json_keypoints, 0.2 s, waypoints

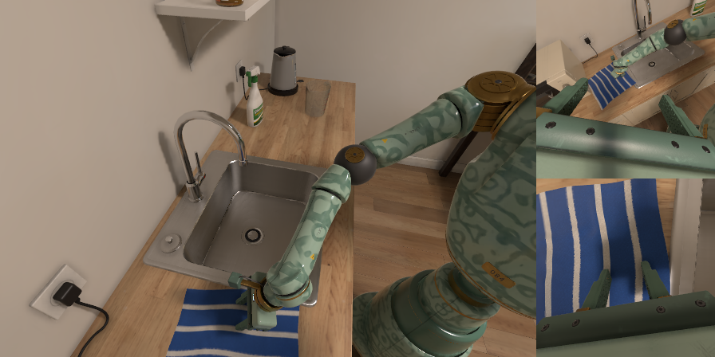R 656 -260 927, 46 -24 -86, -46 -89 1, 47. L 359 56 1390, 41 -73 -55, -89 -19 -41, 110. Camera 708 -55 1605, -37 -60 -71, -86 51 1
{"right": {"points": [601.6, -231.2, 1029.5, 671.6, -230.4, 926.4, 641.0, -290.0, 926.9]}, "left": {"points": [310.2, 143.0, 1456.4, 301.5, 43.4, 1363.5, 417.4, 68.5, 1416.6]}}

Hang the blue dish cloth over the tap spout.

{"right": {"points": [605.5, -233.0, 1026.5, 673.0, -234.8, 922.7, 644.9, -289.3, 923.5]}, "left": {"points": [311.0, 142.4, 1456.2, 302.3, 42.8, 1363.3, 418.2, 67.9, 1416.5]}}
